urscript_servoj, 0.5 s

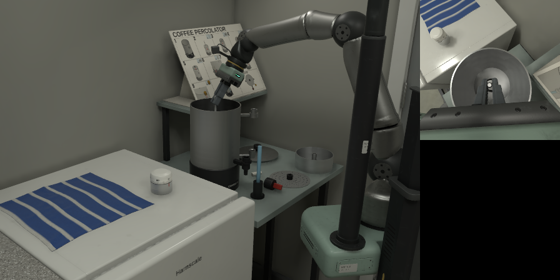R joints -45 17 -9 89 33 63 104, 416 423 303, -9 50 -86, 98 18 0, 9. Torso joints 395. Base. Camera -1017 660 686, 93 -14 -34, -15 -99 1
servoj([-0.7930, 0.2983, -0.1586, 1.5534, 0.5801, 1.1054, 1.8196])
rq_move(235)
set_torso([0.395])
set_base([0.000, 0.000, 0.0000])

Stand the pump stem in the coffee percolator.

servoj([-0.7906, 0.3067, -0.1539, 1.5824, 0.5882, 1.0730, 1.7998])
rq_move(255)
set_base([0.000, 0.000, 0.0002])
